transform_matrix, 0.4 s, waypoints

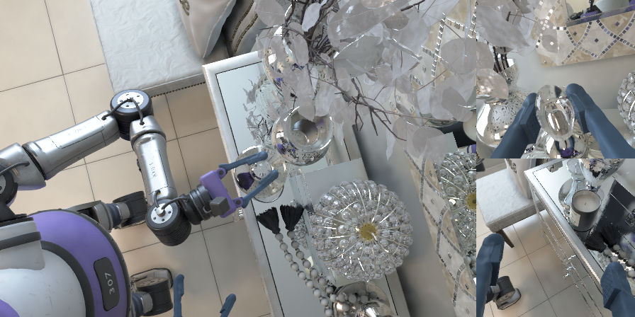R 397 -55 303, 34 67 -65, 76 -61 -23, 100. L 580 152 376, 97 25 -7, 25 -97 0, 24. Camera 516 115 1175, 2 8 -100, 96 -27 0
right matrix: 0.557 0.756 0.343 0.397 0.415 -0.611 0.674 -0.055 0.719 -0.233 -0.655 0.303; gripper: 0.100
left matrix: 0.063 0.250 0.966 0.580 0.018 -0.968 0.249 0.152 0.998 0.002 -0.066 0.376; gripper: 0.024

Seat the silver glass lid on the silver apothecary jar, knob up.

right matrix: 0.557 0.757 0.343 0.397 0.415 -0.611 0.674 -0.055 0.719 -0.233 -0.655 0.303
left matrix: 0.062 0.390 0.919 0.656 0.029 -0.921 0.389 0.191 0.998 0.002 -0.068 0.397; gripper: 0.000
